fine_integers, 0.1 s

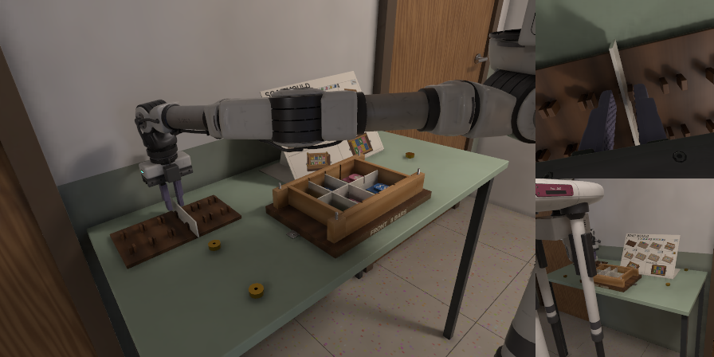R 801 406 49, 0 -1 -100, -2 -100 1, 20. Base. Camera 77 634 445, 73 -53 -44, -61 -79 -7
80088,40590,4924,31359,-351,65,1974,0,0,0

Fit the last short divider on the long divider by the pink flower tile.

80106,40520,4831,31356,-350,60,0,-26,-5,-1
